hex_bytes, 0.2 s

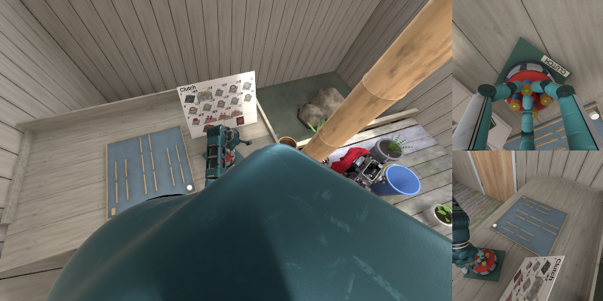R 16 791 405, 0 100 -1, -71 0 -70, 18, tips 0 -18 151, 14 8 150, -15 9 151. Base. Head -53 63. Camera 885, 0 89 46, 100 0 0

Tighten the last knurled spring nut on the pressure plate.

7FE7FE8048098053B7FB180080080080080080080D7FC7F9800800800800800
